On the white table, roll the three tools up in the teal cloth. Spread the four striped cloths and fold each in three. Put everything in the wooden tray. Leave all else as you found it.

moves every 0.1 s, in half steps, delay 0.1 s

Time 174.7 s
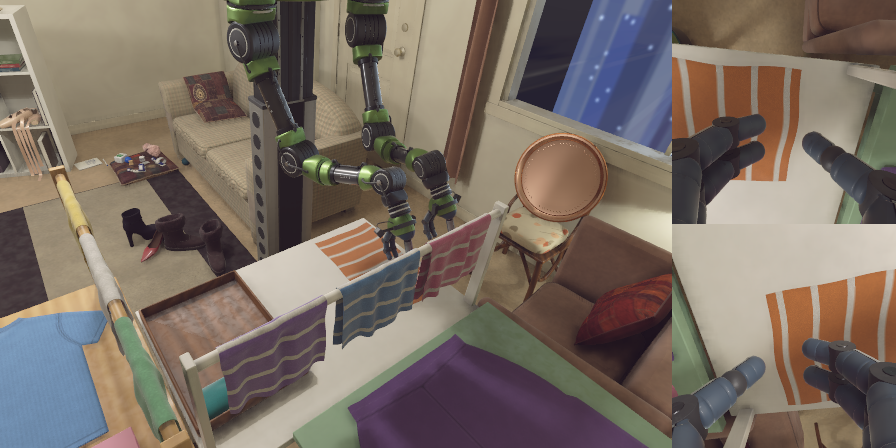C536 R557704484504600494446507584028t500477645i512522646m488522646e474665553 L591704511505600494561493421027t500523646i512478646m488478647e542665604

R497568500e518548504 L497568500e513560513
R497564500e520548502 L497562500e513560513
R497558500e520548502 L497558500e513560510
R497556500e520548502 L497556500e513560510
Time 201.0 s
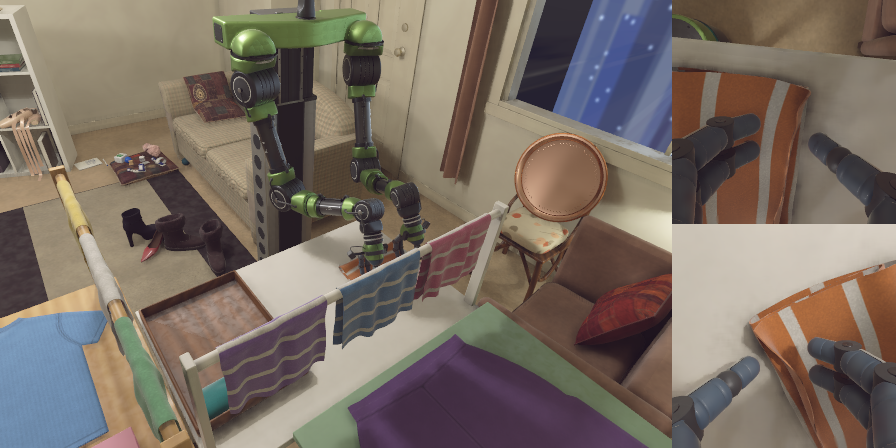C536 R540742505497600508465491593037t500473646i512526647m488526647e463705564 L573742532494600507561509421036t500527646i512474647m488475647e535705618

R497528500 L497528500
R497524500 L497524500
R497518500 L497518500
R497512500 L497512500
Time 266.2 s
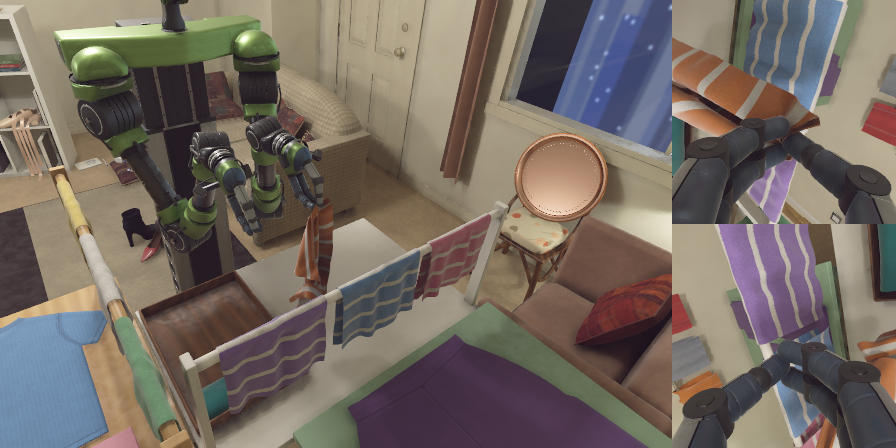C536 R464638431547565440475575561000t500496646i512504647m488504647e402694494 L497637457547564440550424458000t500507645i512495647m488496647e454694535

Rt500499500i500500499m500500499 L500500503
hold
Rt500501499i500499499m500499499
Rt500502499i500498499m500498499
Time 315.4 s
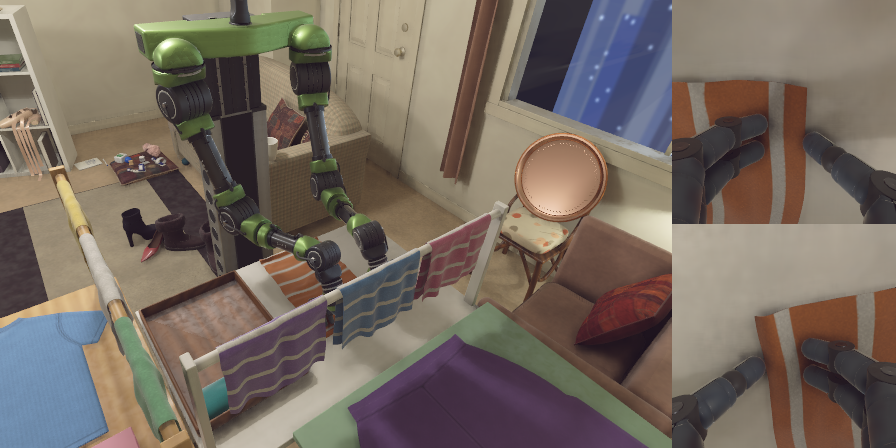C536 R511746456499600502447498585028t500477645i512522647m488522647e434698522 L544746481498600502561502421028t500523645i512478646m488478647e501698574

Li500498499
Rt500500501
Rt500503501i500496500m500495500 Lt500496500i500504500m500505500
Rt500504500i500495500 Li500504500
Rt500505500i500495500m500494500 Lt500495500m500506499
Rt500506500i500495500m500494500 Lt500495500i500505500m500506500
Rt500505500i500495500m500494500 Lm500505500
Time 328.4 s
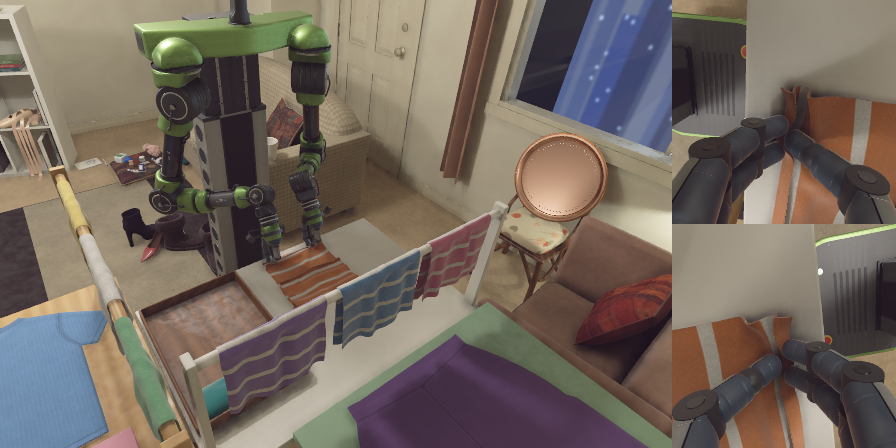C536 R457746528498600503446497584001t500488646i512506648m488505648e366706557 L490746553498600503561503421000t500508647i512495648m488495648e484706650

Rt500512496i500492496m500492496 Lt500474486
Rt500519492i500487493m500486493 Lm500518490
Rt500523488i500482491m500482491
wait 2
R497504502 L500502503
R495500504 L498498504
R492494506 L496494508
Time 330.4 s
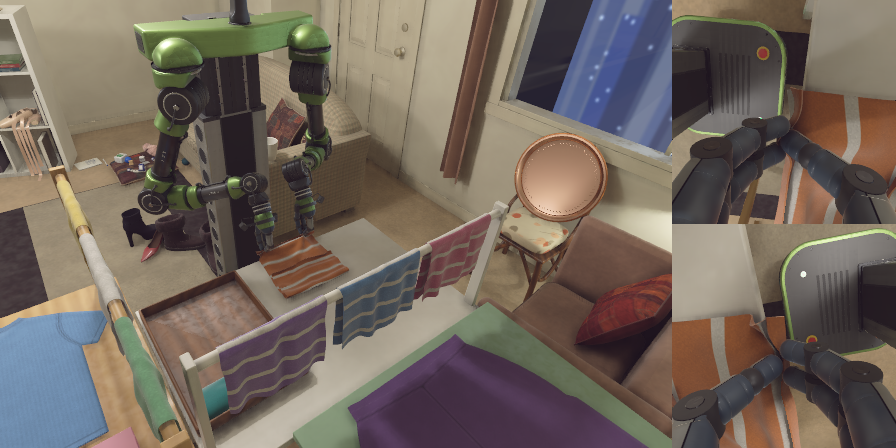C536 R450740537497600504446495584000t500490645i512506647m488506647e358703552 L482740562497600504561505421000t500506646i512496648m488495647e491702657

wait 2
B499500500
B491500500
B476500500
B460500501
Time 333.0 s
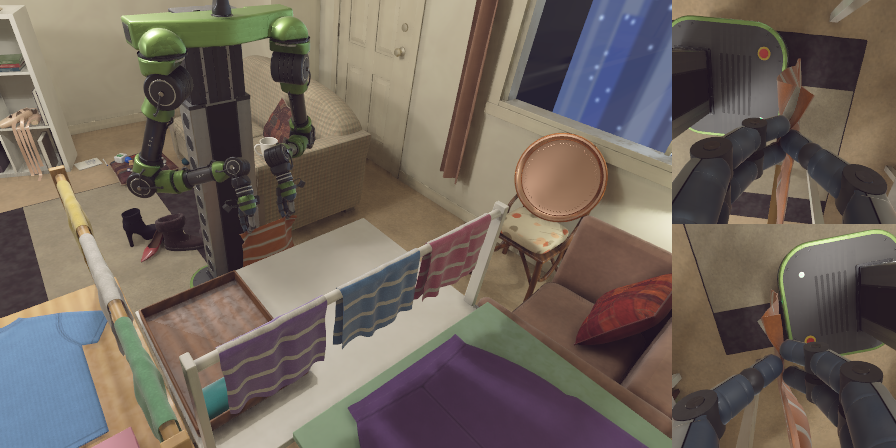C536 R431740562497600504446495584000t500490645i512506647m488506647e340703576 L463740587497600504561505421000t500506646i512496648m488495647e473702681

B529500500
B525500500
hold
hold
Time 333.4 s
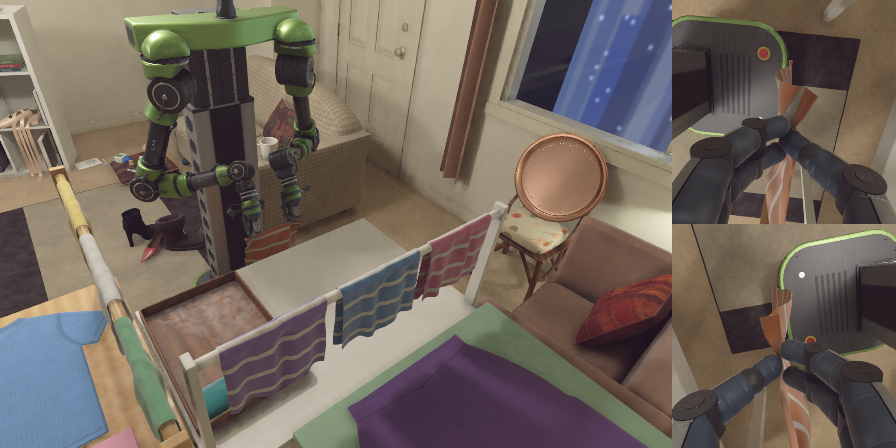C536 R438741553496600505446494584000t500490645i512506647m488506647e346704569 L470741578496600504561506421000t500506646i512496648m488495647e478703674

hold
hold
hold
hold
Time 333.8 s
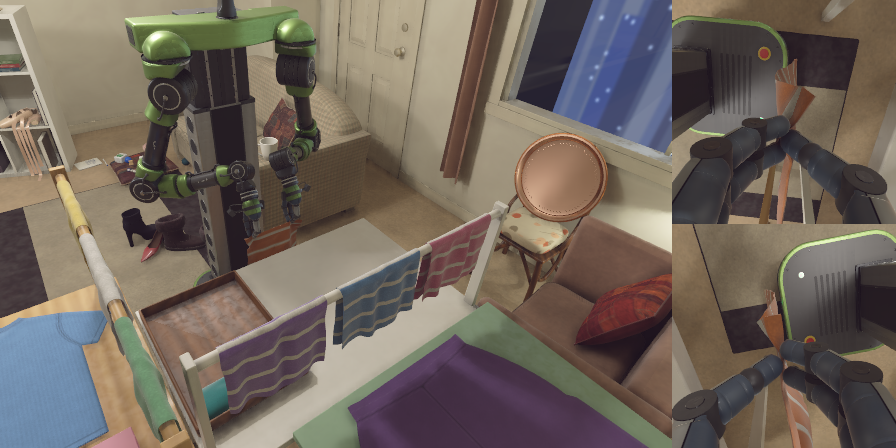C536 R436740555497600504446495584000t500490645i512506647m488506647e345703569 L469740581497600503561505421000t500506646i512496648m488495647e478702674

hold
hold
hold
hold
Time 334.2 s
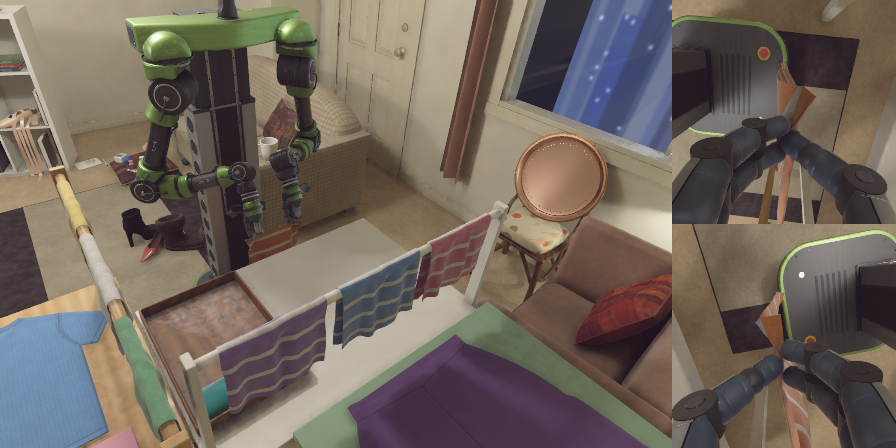C536 R437740555497600504446494584000t500490645i512506647m488506647e345703569 L470740580497600504561505421000t500506646i512496648m488495647e478702674

R500500500 L500500500
R503492495 L503492495
R507480489499500498500 L508480491499500498500
R512464480496500498500 L516466482498500497500
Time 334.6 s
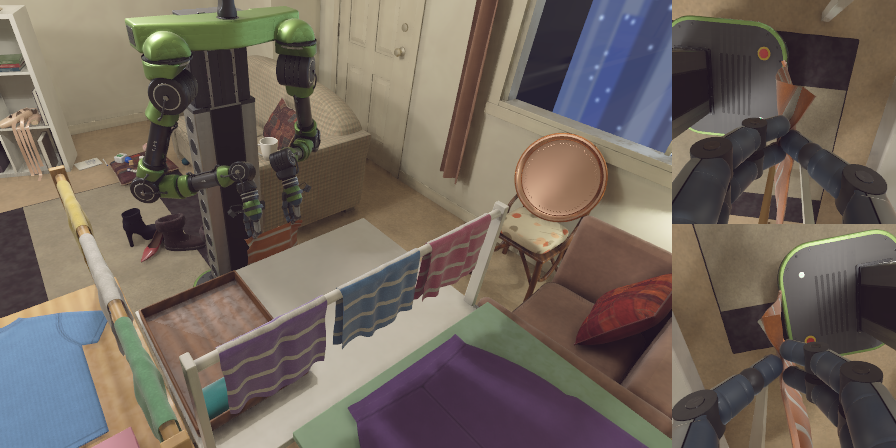C536 R437740554497600504446495584000t500490645i512506647m488506647e346704569 L470740579497600504561505421000t500506646i512496648m488495647e478703673

R518454471495500497500 L523454474495500497500
R524448463495502497500 L529448466495500497500
R528450458495502497500 L533448461495500497500
R532452454 L535454457
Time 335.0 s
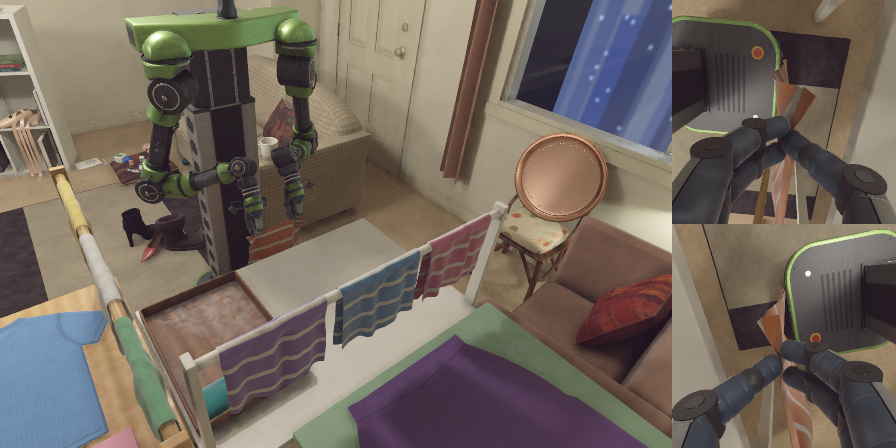C536 R440732550499600502446497584000t500490645i512506647m488506647e352706571 L473732575498600501561502421000t500506646i512496648m488495647e474705668

R534458450 L538458452
R541462445 L542462446502500499500
R544464440501500502500 L547464440503500500500
R549466433 L551466436
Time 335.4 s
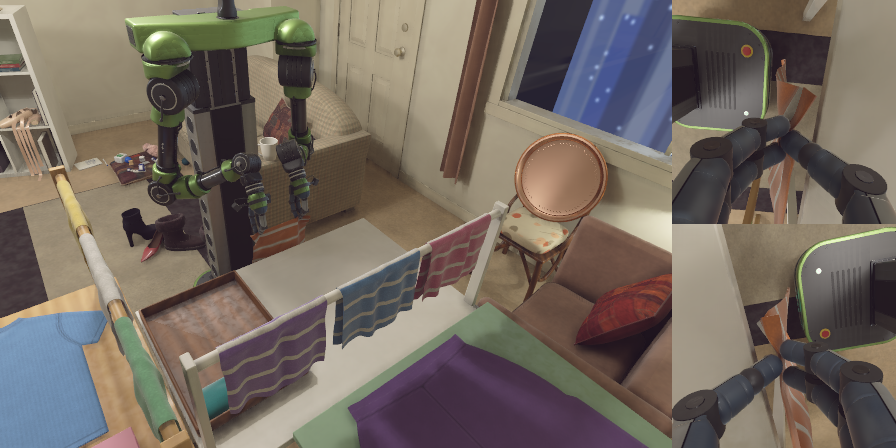C536 R446725542499600501446499584000t500490645i512506647m488506647e364709573 L479725567499600501561501421000t500506646i512496648m488495647e470709656

R551468429502500503500 L555468431504500502500
R554474426502500503500 L555474428504500502500
R554480426502500503500 L557480427504500502500
R554486426502500503500 L557486427
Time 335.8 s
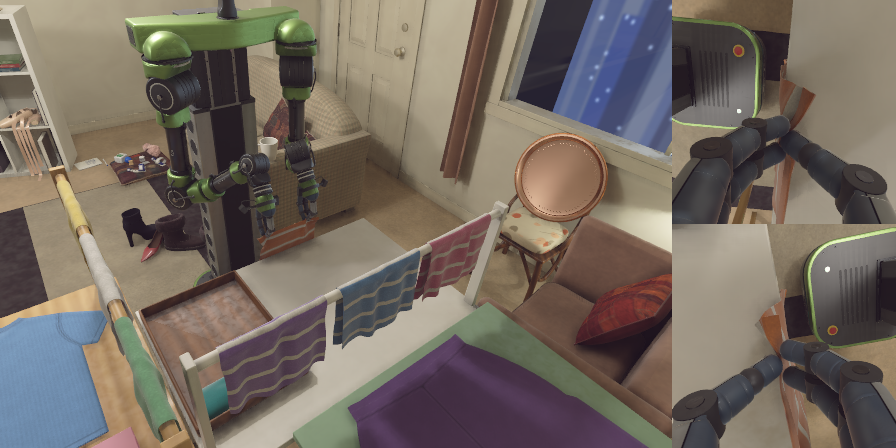C536 R455720531498600503446496584000t500490645i512506647m488506647e380711569 L488720556498600503561504421000t500506646i512496648m488495647e469711639

R552494428 L555494428503500500500
R552500428 L554500429
R552506428 L554506429
R554510426 L557510430
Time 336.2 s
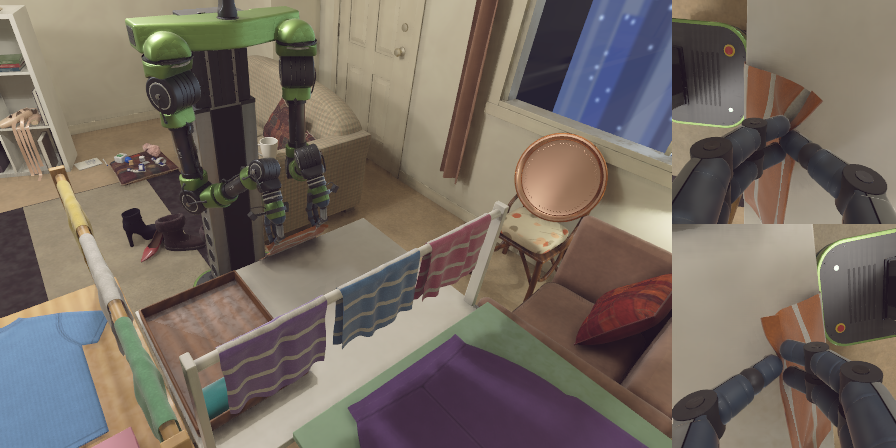C536 R464719519497600504446494584000t500490645i512506647m488506647e392710563 L497719544497600505561506421000t500506646i512496648m488495647e472711625

R554514426 L555514428
R554518426 L555518428
R554522426 L555520428
R554524426 L557524430
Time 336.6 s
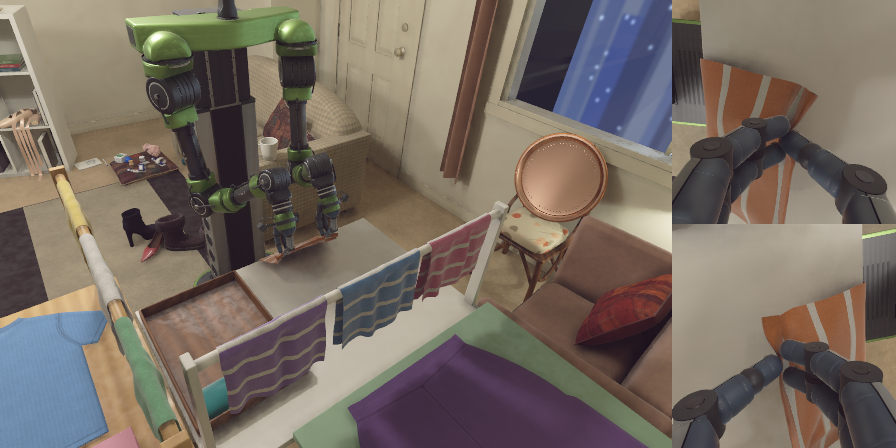C536 R473721508496600504446494584000t500490645i512506647m488506647e401708557 L505721533497600505561506421000t500506646i512496648m488495647e476709615

R552524428 L555524428
R551524429 L555524431
R552524431 L553524432
R549524433 L550524435
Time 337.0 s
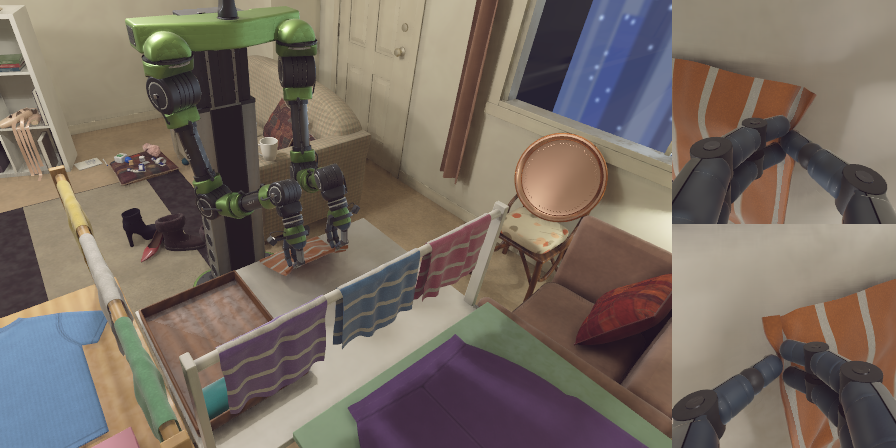C536 R481724496496600504446494584000t500490645i512506647m488506647e409705550 L514724521497600505561506421000t500506646i512496648m488495647e480706606

R549522436 L549522436
R546522436 L548522439
R546522438 L548524439
R546524438 L547524440497500500500
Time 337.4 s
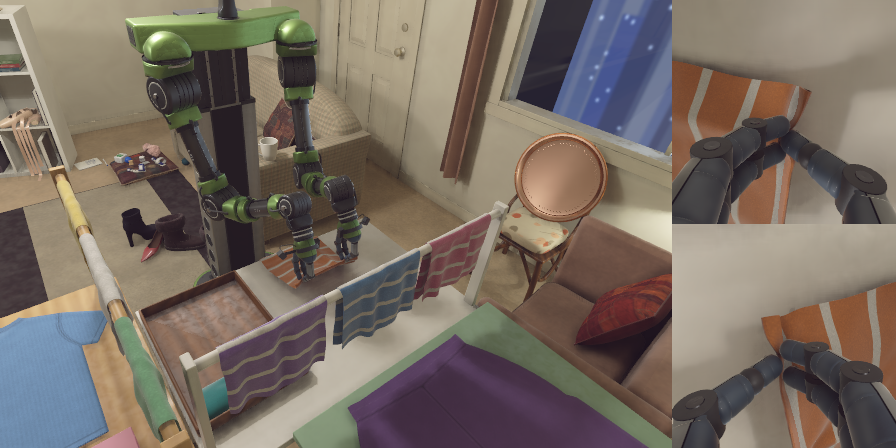C536 R489728486496600505446494584000t500490645i512506647m488506647e416701544 L522728511497600505561506421000t500506646i512496648m488495647e485702597

R544526440 L547524440
R542526441 L545524441
R541526442498500497500 L545526444
R541524445 L542526446498500497500
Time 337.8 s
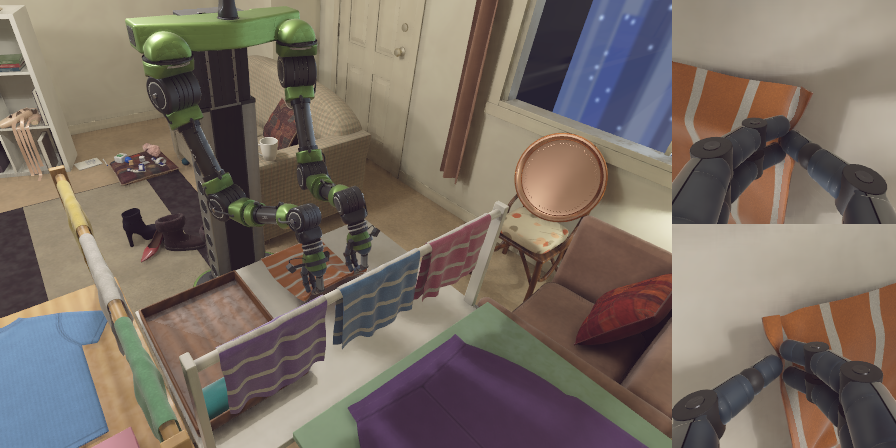C536 R497732476496600504446494584000t500490645i512506647m488506647e422697538 L530731501497600504561505421000t500506646i512496648m488495647e489697590

R539524446 L540524448
R537522450 L538524452
R534522453497500500500 L537522453
R532520457496500498500 L533520458
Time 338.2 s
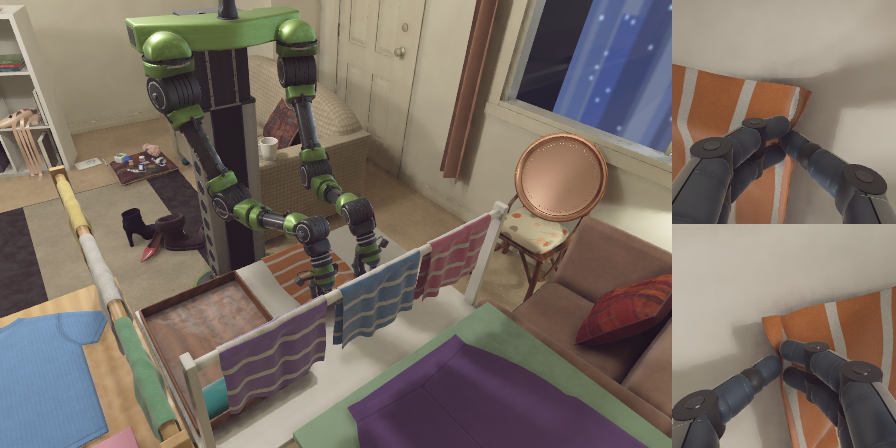C536 R503735468497600504446495584000t500490645i512506647m488506647e428691533 L536735493497600504560504420000t500506646i512496648m488495647e493692583

R530518458 L530518461496498498500
R529516462 L528516465
R525514464496500498500 L527514466495500497500
R524514469495500497500 L526512469
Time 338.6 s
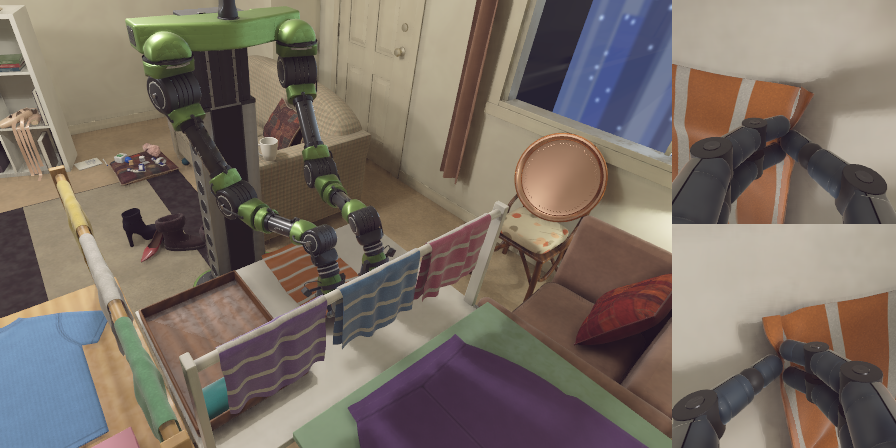C536 R508738461498600503446496584000t500490645i512506647m488506647e433686528 L541738486498600502561503421000t500506646i512496648m488495647e496686578

R520512471 L523512471496500495500
R517510476 L518510478
R512506483498500497500 L513508484
R505506491 L508506491
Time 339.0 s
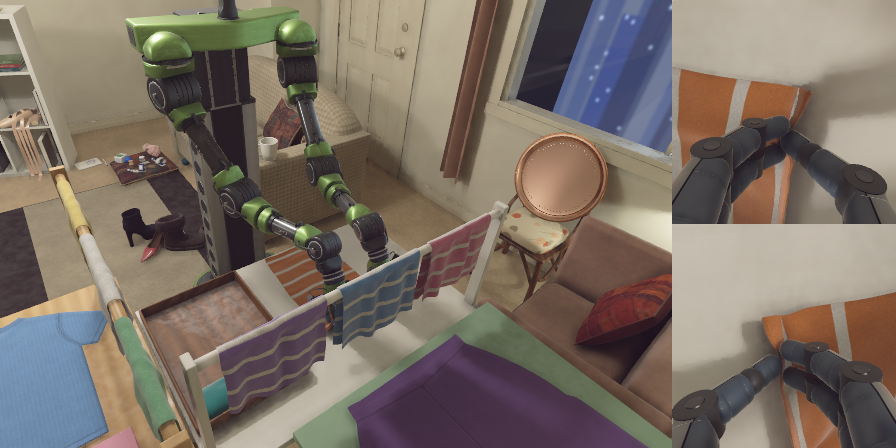C536 R512739456499600501446499584000t500490645i512506647m488506647e436682525 L545739482500600501561501421000t500506646i512496648m488495647e498682574

L505504496497500500500
hold
hold
R498502501 L500502503
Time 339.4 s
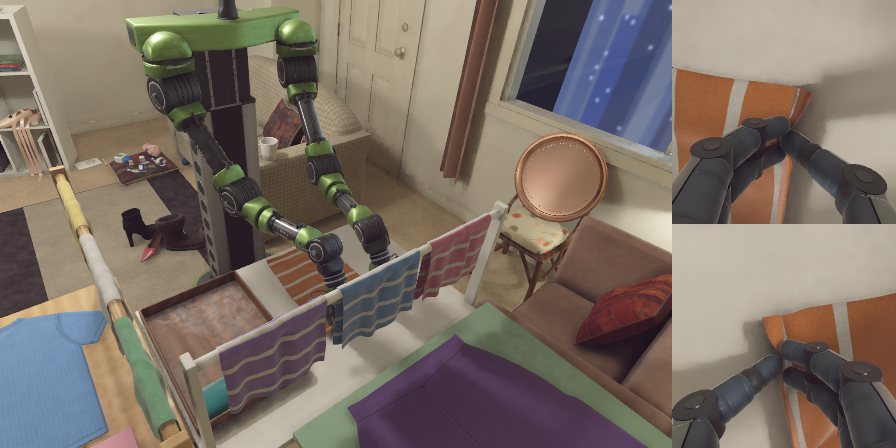C536 R513740455500600500446500584000t500490645i512506647m488506647e436681525 L546740480500600500561500421000t500506646i512496648m488495647e498682574

hold
R497504502497502500500 L498504504499500498500
R493506508493502495500 L495506509496500495500
R488504514489500493500 L490502516491500492500
R483494524487500490500 L485494522487500490500
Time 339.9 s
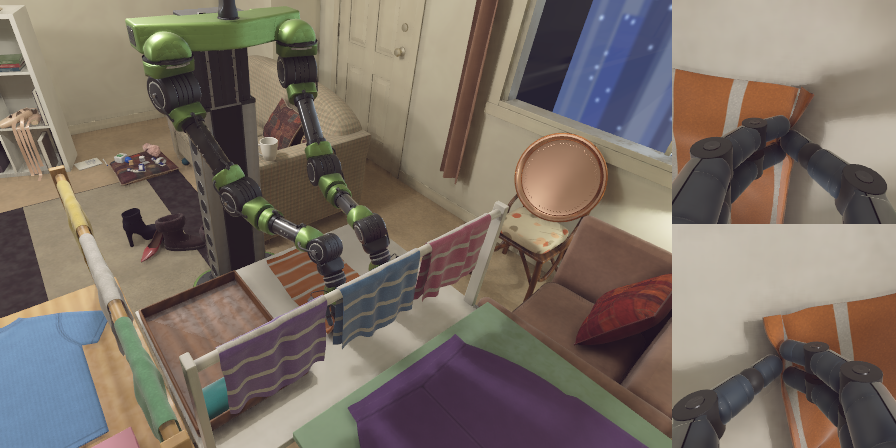C536 R512740456501600499446502584000t500490645i512506647m488506647e434684527 L545740481501600498561498421000t500506646i512496648m488495647e497684575

R478478530484500490500 L481476528484500487500
R473458534483500488500 L479458532484500487500
R473448537483500488500 L476448534484500487500
R470444539484500487500 L475444536484498490500
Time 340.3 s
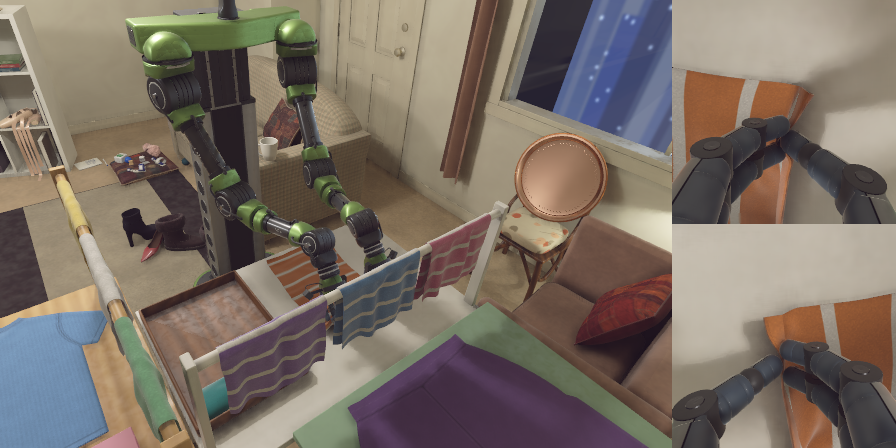C536 R510736460507599490447512584000t500490645i512506647m488506647e427693534 L543736484508599490560488421000t500506646i512496648m488495647e492693584

R467450542484500487500 L470450539484498490500
R463460547483500488500 L468458543483500488500
R460468552483500488500 L465468549483500485500
R458476559483500488500 L464476554483500485500
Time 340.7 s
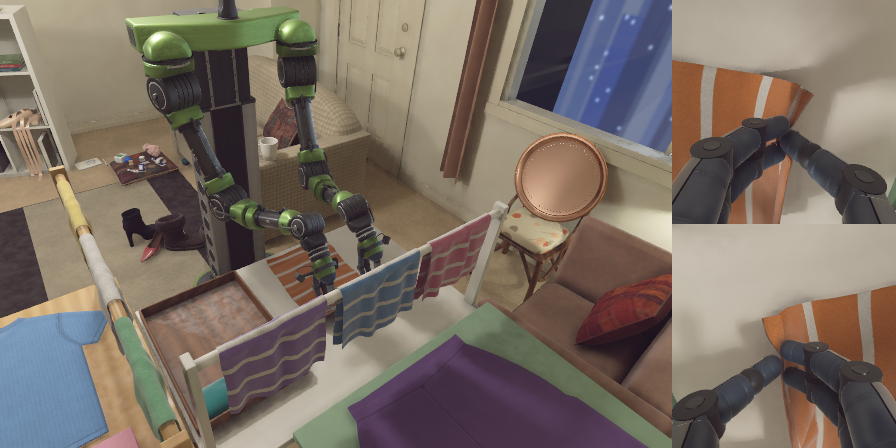C536 R505728466515597481448524582000t500490645i512506647m488506647e418700542 L539728490514597481559477423000t500506646i512496648m488495647e487699594

R454482562482500486500 L461482557482500486500
R453490563482500486500 L459488558482500486500
R453500563482502486500 L459498558482500486500
R453510563482502486500 L459510558482500486500i500521489
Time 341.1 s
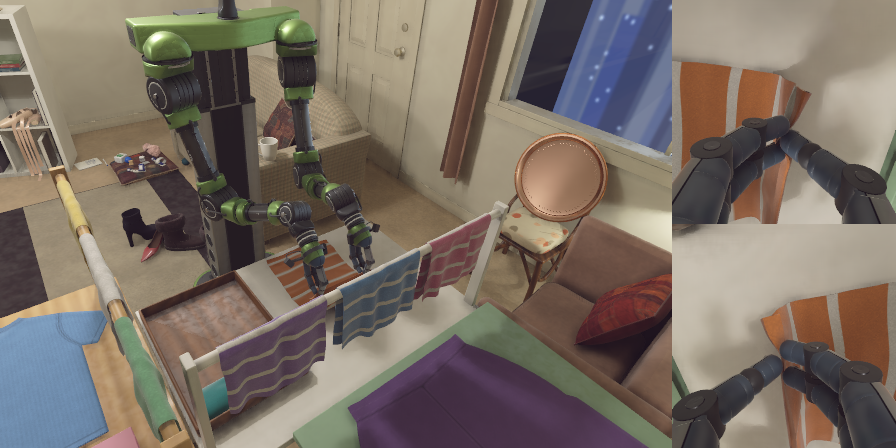C536 R498724475522593472450535579000t500490645i512506647m488506647e407706552 L533724498521593472557465426000t500506646i512496648m488495647e481706606

R453520563483500488500 L459520558482500486500
R454528562483500488500 L458528556484500487500
R456534558482500486500 L461534554483500485500
R458536554480500485500 L465536549482498486500
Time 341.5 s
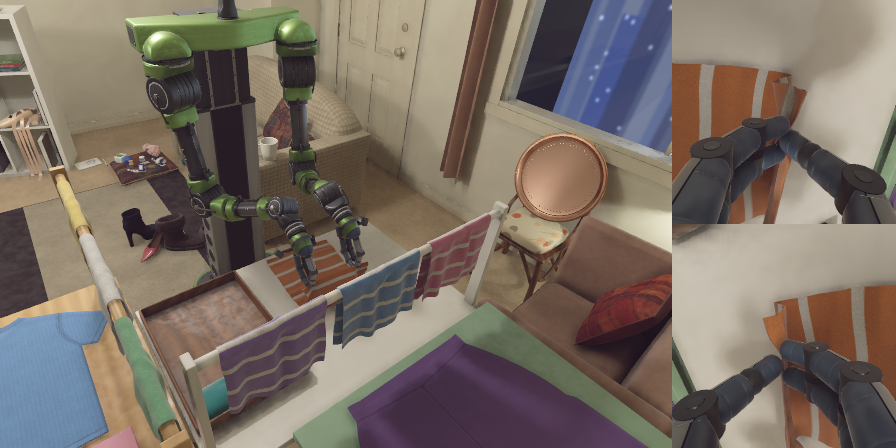C536 R491727484528589463453546575000t500490645i512505647m488505647e394710562 L526727507528589463554454430000t500506646i512495648m488495647e474710621

R462538548479500483500 L469538545478498485500
R465540546475500481500 L472540542475498481500
R467542542472500481500 L474542538473500478500
R470544539471500480500 L476544537471500477500
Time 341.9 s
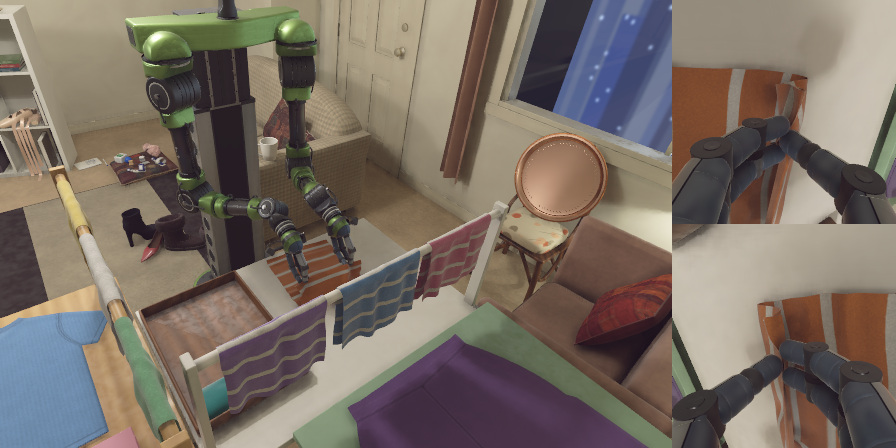C536 R486732491536581453459559569000t500490645i512505647m488505647e380711569 L522732513536581453550441437000t500505646i512496648m488495647e470711635

R473542534471500480500 L478542533473502478500
R476540531474500480500 L480540529474502480500
R480538529479498483500 L481538525479502483500
R481534525487498490500 L482534522
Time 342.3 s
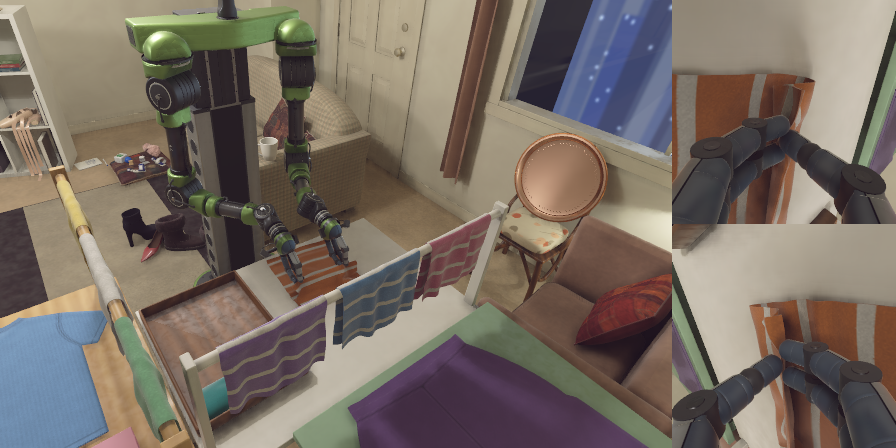C536 R482737496544568442466573559000t500490645i512505647m488505647e371710573 L519737517545568442542427446000t500505646i512496648m488495647e468711644

R483530521 L485530520
R486526518 L488528517
R487522516 L491524515
R489518512 L493520511
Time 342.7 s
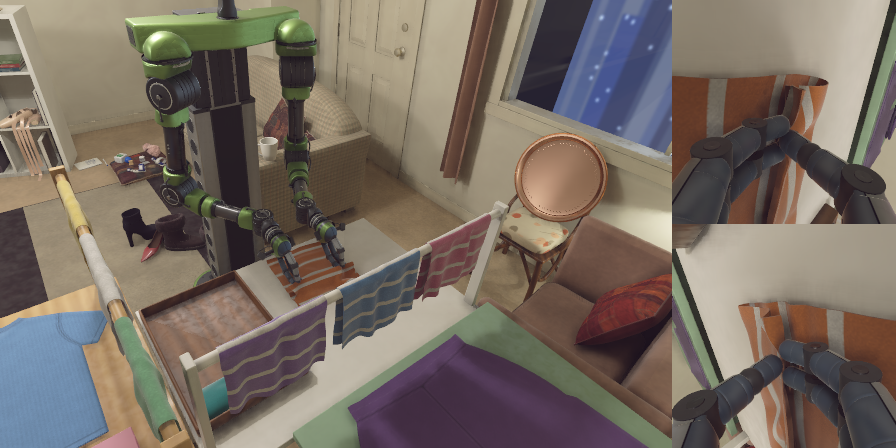C536 R480741499547564439468576556000t500490645i512505647m488505647e368710573 L516741520547564439539423449000t500505646i512496648m488495647e468710648

R492514509
hold
L498506504
hold
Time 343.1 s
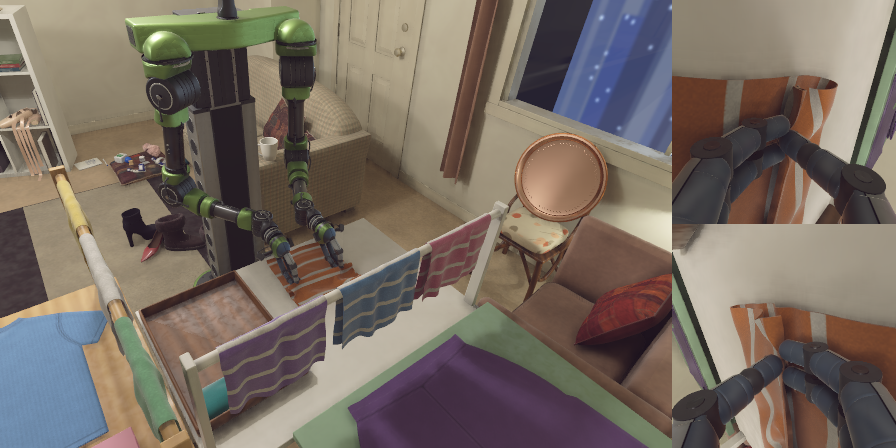C536 R479743500547564439468576556000t500490645i512505647m488505647e367710574 L516743521547564439539423449000t500505646i512496648m488495647e468710648

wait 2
Lt500478487i500520489m500518491
Rt500514492i500491494m500490493 Lt500486492i500512493m500511494
Rt500501498i500504498m500503498 Lt500502497i500497497m500497498
Rt500491500i500513499m500512499 Lt500514499i500487498m500488499
Rt500488501i500513500m500513500 Lt500516501i500486499m500486500
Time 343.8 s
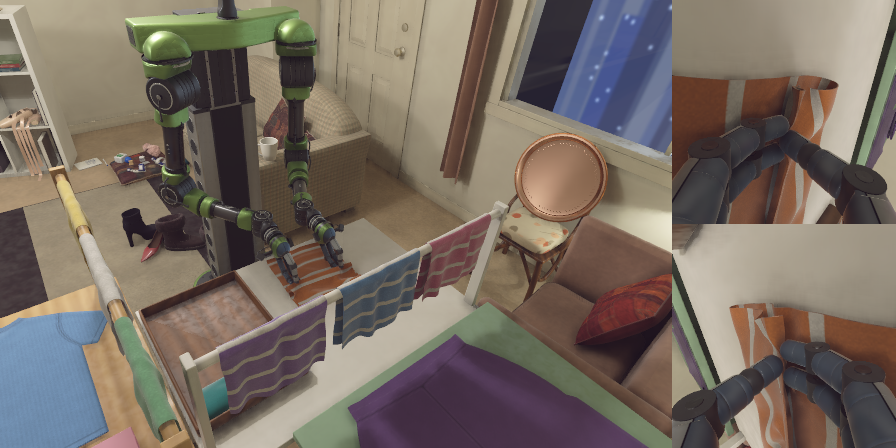C536 R479743500547564439468576556000t500491644i512507645m488507646e367710574 L516743521547564439539423449000t500506644i512493646m488493646e468710648

Rt500490502 Li500487501
Ri500505501m500505501 L498504501t500505501i500494501m500495501
Ri500505501
Ri500505502
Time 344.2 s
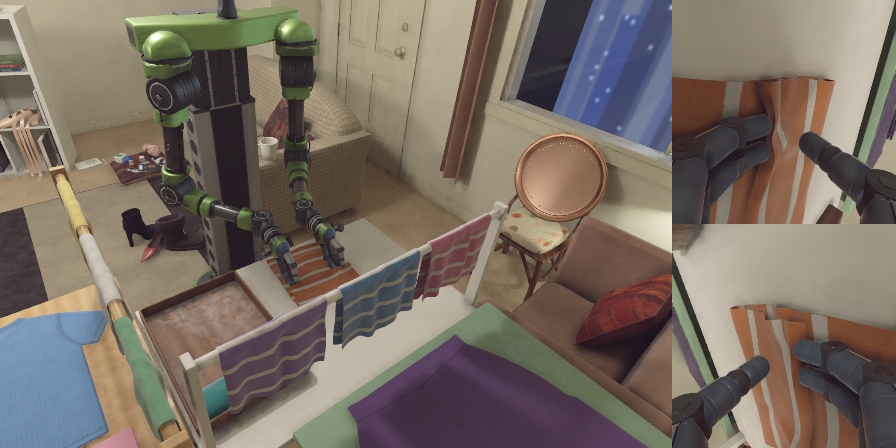C536 R479743500547564439468576556021t500480646i512517647m488519647e367710574 L516743521547564439539423449021t500520646i512482646m488482646e468710648

Ri500505502 Lm500498500
Ri500506502m500502500 Li500497501m500497500
hold
Ri500506501
hold
Ri500506501 Li500497501m500497501
R498504504i500507501m500502501 L497504502i500496501m500496501
R493502508501500502500 L493502508501500502500i500496500
R488498514504500502500t500499500i500509501m500503501 L488498514502500503500t500501500i500494500m500494501
R483492521505500503500m500502500 L483492521507500505500
R481486525511500507500t500498500i500508501 L481486525509500508500t500502500i500495500m500495500
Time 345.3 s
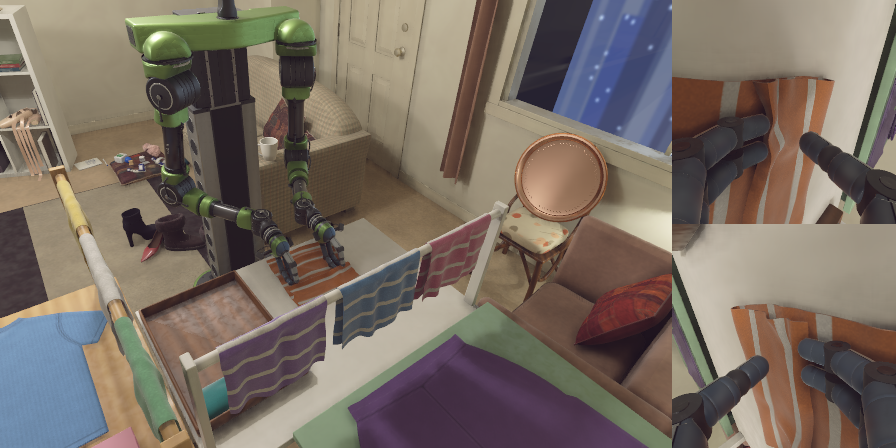C536 R478742501546565440467575557025t500479646i512521647m488521647e366710574 L515742522546565440540424448025t500521646i512479647m488479647e467710650

R481482525514500512500 L481480525513500510500m500498500
R483474524520500515500i500501500 L483474524518500514500i500501500m500502500
R486470521524500517500i500496499 L483470521524500517500i500503500m500503500
R486468521526500520500t500499500i500495499 L485468520528500519500m500502500
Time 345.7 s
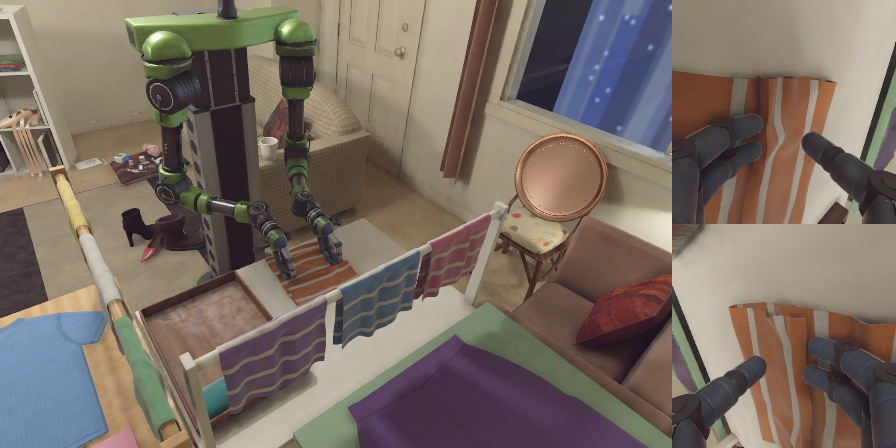C536 R475739505541573445463568563030t500478646i512527647m488522647e364709574 L512739526542572445545431443029t500522646i512476647m488477647e467710652

R486468521529500520500 L484468518530502522500i500501500
R485474522530500522500 L482474519530502522500
R484480525530498522500 L479480522529502523500
R481488528529498523500 L478488527529502523500
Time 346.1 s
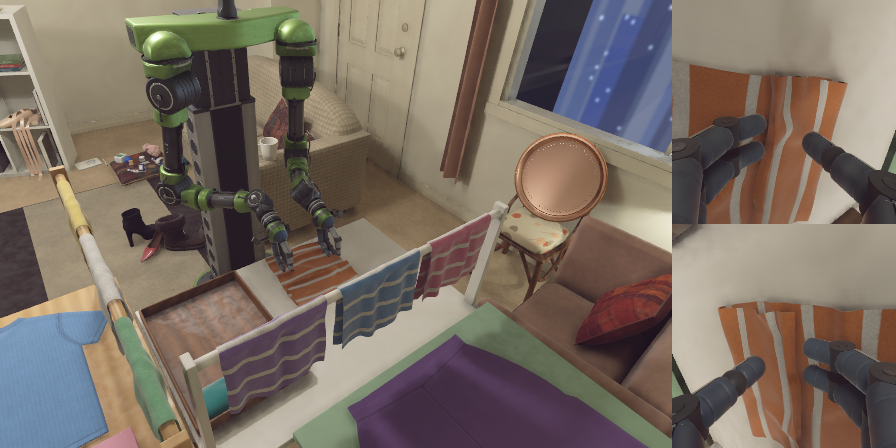C536 R473735508534583456457555571028t500477646i512522647m488522647e366710574 L510735529534583456551444434027t500523646i512478647m488478647e467710649

R479494532529498523500 L476494531529500523500
R479498537529500523500 L474498538530500522500
R475500543530500522500 L472500542530500522500
R475500548530500522500 L470500549530500522500
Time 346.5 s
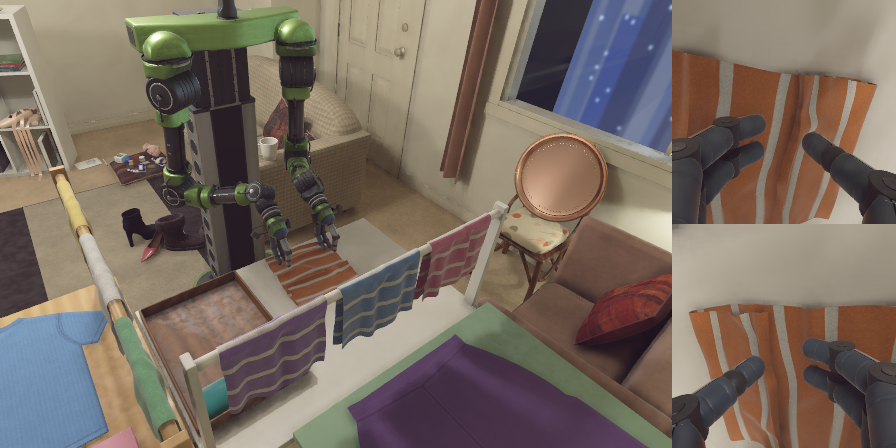C536 R469733514521594472450535579028t500477646i512522647m488522647e371710573 L506733535522593472557464426027t500523646i512478647m488478647e468711645

R473500552529500520500 L469500555530500522500
R471500556529500523500 L469500560530500522500
R469500560529500523500 L467502565530500522500
R469502558526500520500 L467502562526500520500
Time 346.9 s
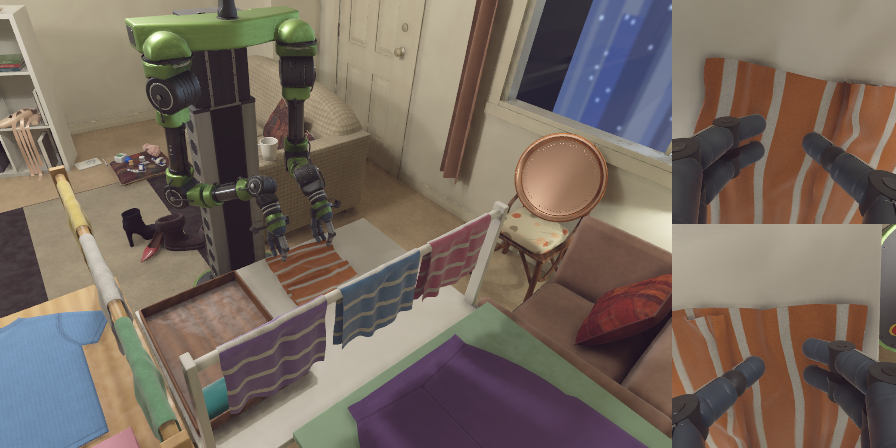C536 R465733521512598485448519583028t500477646i512522647m488522647e372711572 L501733542511598485560481422027t500523646i512478647m488478647e468711644

R473502550524500517500 L471502554521500517500
R480502536517500512500 L480502539516500513500
L487502523
R495502509 L494502512505500503500
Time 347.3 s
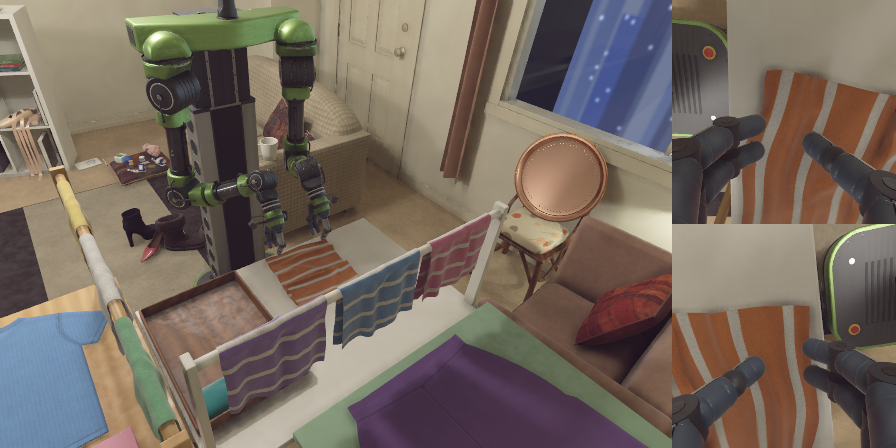C536 R460733530501600499446501584028t500477646i512522647m488522647e374711571 L496733552501600498561498421027t500523646i512478647m488478647e468711645

hold
hold
hold
R500512503 L500510500
R502522506501500502500 L501520502
